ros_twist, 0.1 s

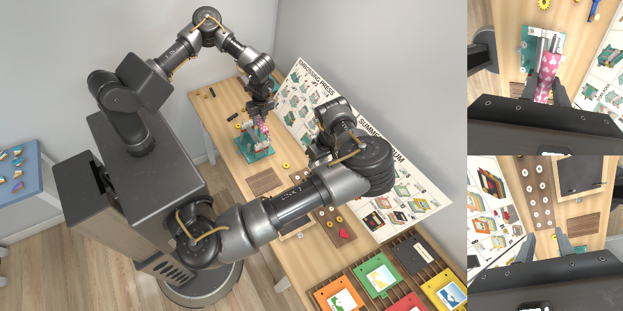R 570 -157 211, 0 0 -100, -99 12 0, 40. L 523 148 191, 1 0 -100, 99 -17 1, 29. Base. Camera 67 -413 1027, 27 47 -84, 84 -54 -4

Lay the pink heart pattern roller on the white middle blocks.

right_twist: {linear: {x: 0.000, y: 0.000, z: 0.000}, angular: {x: 0.00, y: 0.00, z: 0.00}}
right_gripper: {position: 0.040}
left_twist: {linear: {x: -0.025, y: 0.031, z: -0.043}, angular: {x: -0.02, y: -0.04, z: 0.11}}
left_gripper: {position: 0.000}
cmd_vel: {linear: {x: 0.000, y: 0.000}, angular: {z: 0.00}}
